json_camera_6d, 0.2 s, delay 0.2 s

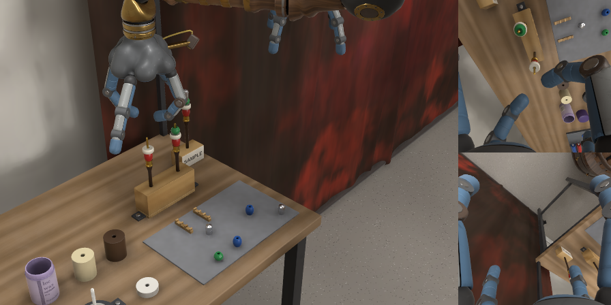R 183 -287 1488, 0 84 55, -73 37 -57, 195, tips 0 -110 179, 109 0 179, 0 109 179, -109 0 179. L -168 -71 1242, -1 84 55, 96 15 -23, 33, tips 0 27 163, 143 0 160, 0 -26 163, -146 0 157. Camera 852, 0 -84 -55
{"right": {"position": [0.183, -0.287, 1.488], "rotation": [0.684, 0.400, -0.610, -0.730, 0.373, -0.573], "gripper": 0.195, "thumb": [0.000, -0.110, 0.179], "index": [0.109, 0.000, 0.179], "middle": [0.000, 0.109, 0.179], "ring": [-0.109, 0.000, 0.179]}, "left": {"position": [-0.168, -0.071, 1.242], "rotation": [0.274, -0.525, 0.806, 0.962, 0.155, -0.226], "gripper": 0.033, "thumb": [0.000, 0.027, 0.163], "index": [0.143, 0.000, 0.160], "middle": [0.000, -0.026, 0.163], "ring": [-0.146, 0.000, 0.157]}}

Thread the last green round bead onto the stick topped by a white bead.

{"right": {"position": [0.184, -0.287, 1.488], "rotation": [0.684, 0.401, -0.610, -0.730, 0.373, -0.573], "gripper": 0.195, "thumb": [0.000, -0.110, 0.179], "index": [0.109, 0.000, 0.179], "middle": [0.000, 0.109, 0.179], "ring": [-0.109, 0.000, 0.179]}, "left": {"position": [-0.167, -0.071, 1.242], "rotation": [0.273, -0.525, 0.806, 0.962, 0.155, -0.226], "gripper": 0.108, "thumb": [0.000, 0.074, 0.183], "index": [0.123, 0.000, 0.173], "middle": [0.000, -0.072, 0.182], "ring": [-0.124, 0.000, 0.174]}}
